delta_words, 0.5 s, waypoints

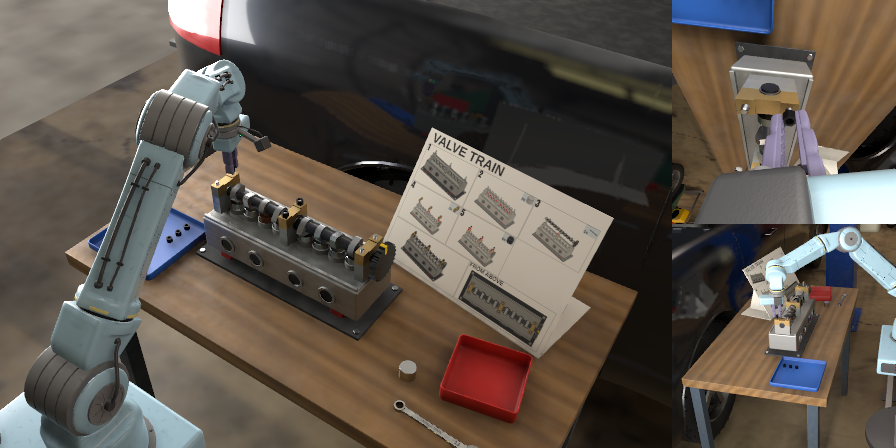R -227 832 1187, 1 100 0, 28 -1 96, 12. Base. Camera 1030, 0 64 77, 100 0 0

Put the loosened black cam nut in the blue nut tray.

R left 2 up 12 cw 1 close 12 B500501500
